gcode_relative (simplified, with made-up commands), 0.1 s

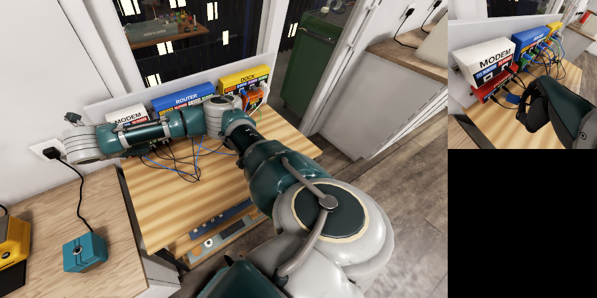R 583 -120 177, 32 6 -95, 5 -100 -4, 0, tips 18 38 105, 19 52 107, 7 45 63, -10 43 56, -22 42 51. Base. Head -46 52. Camera 107 -57 671, 43 -44 -79, -72 -70 0

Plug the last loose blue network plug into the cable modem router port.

G91 G1 X6.3 Y-1.5 Z-0.4 A-0.6 B-0.5 C-2.7 S0.0
